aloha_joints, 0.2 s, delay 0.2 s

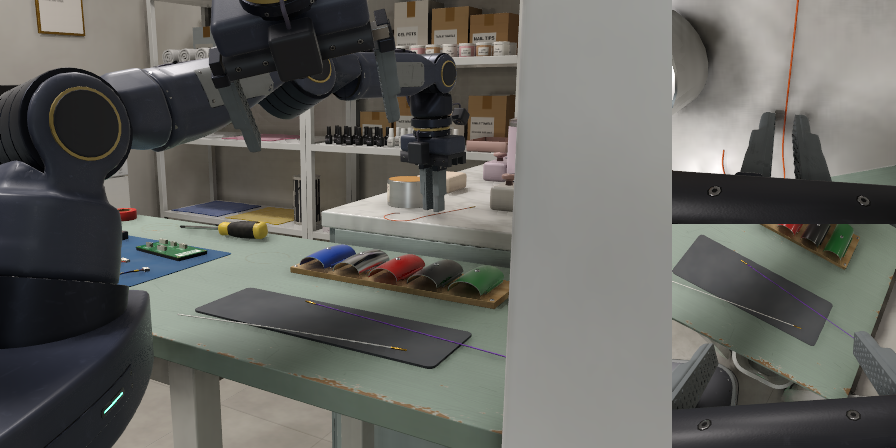R joints 85 -43 113 107 67 55 75, 332 163 249, 8 63 -77, 97 13 21, 110. L joints 56 63 14 9 -24 87 -6, 413 764 71, 4 6 -100, 77 -64 0, 14. Torso joints 534. Base. Camera 443 -389 279, -17 96 -21, 98 17 -1
[0.985, 1.108, 0.237, 0.162, -0.419, 1.513, -0.106, 0.13, 1.492, -0.743, 1.977, 1.876, 1.169, 0.968, 1.315, 1.00, 0.534, 0.000, 0.000, 0.000]

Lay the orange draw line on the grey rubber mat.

[0.991, 1.109, 0.237, 0.189, -0.418, 1.489, -0.104, 0.13, 1.491, -0.743, 1.977, 1.876, 1.169, 0.968, 1.315, 1.00, 0.534, 0.000, 0.000, 0.000]
